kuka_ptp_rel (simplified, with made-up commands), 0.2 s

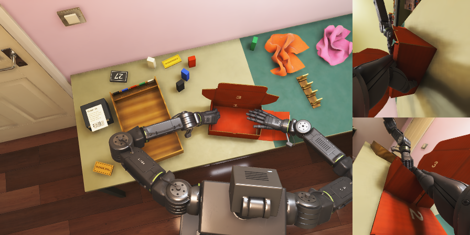R joints 40 57 -67 99 141 -34 -83, 449 -113 13, 4 56 -82, 29 78 55, 25, tips 47 87 63, 22 121 81, 3 129 86, -14 121 82, -34 102 73. L joints 63 57 -91 117 57 -26 -35, 477 106 23, 56 -6 -83, 5 100 -4, 9, tips 10 -29 103, 16 -51 105, 3 -51 104, -10 -50 101, -23 -49 92. Torso joints 638. Base. Camera 0 159 1448, 30 7 -95, 10 -99 -5

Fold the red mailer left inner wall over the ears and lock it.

R: PTP_REL {A1 0.17, A2 -0.25, A3 -0.07, A4 -0.40, A5 -0.04, A6 -0.18, A7 0.12}
R: GRIP(25.2)
R: SET_thumb({thumb_x 1.2, thumb_y -0.3, thumb_z -0.6})
L: PTP_REL {A1 -1.02, A2 -0.68, A3 -0.36, A4 -1.45, A5 -0.49, A6 1.10, A7 -0.44}
L: GRIP(0.0)
L: SET_thumb({thumb_x -0.4, thumb_y 4.6, thumb_z 3.1})
L: SET_index({index_x 0.8, index_y -3.2, index_z 1.7})
L: SET_middle({middle_x -0.3, middle_y -1.9, middle_z 0.9})
L: SET_ring({ring_x -0.2, ring_y -1.1, ring_z 0.6})
